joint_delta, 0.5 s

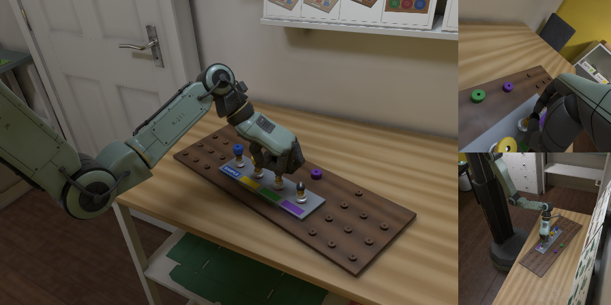R joints -7 15 93 -34 -93 64, 627 -40 875, 0 0 -100, 46 -89 0, 4, tips 23 40 129, 24 72 130, 8 53 78, -14 51 69. Torso joints 706. Base. Camera 142 -632 1473, 43 70 -57, 80 -58 -12

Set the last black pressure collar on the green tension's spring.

R500497479500520513499m500499501r500499501 B500500500
